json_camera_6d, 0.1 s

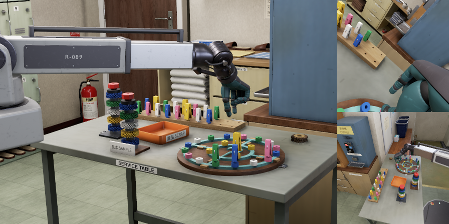R 208 -3 1778, 4 97 24, 55 -22 81, 9, tips 15 28 122, 15 67 123, 6 36 87, -8 31 78, -18 32 69. Base. Camera 542, -3 -97 -24
{"arm": {"position": [0.208, -0.003, 1.778], "rotation": [-0.837, -0.100, 0.539, 0.547, -0.219, 0.808], "gripper": 0.009, "thumb": [0.015, 0.028, 0.122], "index": [0.015, 0.067, 0.123], "middle": [0.006, 0.036, 0.087], "ring": [-0.008, 0.031, 0.078], "little": [-0.018, 0.032, 0.069]}, "base": [0.000, 0.000, 0.000]}

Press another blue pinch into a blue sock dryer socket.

{"arm": {"position": [0.192, -0.015, 1.829], "rotation": [-0.837, -0.102, 0.537, 0.546, -0.224, 0.808], "gripper": 0.009, "thumb": [0.015, 0.028, 0.122], "index": [0.015, 0.067, 0.123], "middle": [0.006, 0.037, 0.087], "ring": [-0.008, 0.031, 0.078], "little": [-0.018, 0.032, 0.070]}, "base": [0.000, 0.000, 0.000]}
